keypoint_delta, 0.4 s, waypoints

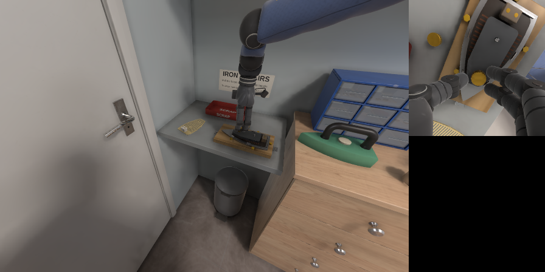R 155 362 544, 0 100 0, -6 0 -100, 26, tips 0 -25 176, 15 24 178, -15 23 177. Base. Camera 1301, 0 62 79, 100 0 0

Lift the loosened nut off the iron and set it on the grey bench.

R502500500536500487464500513t500501500i500500500m500500500 B499501500
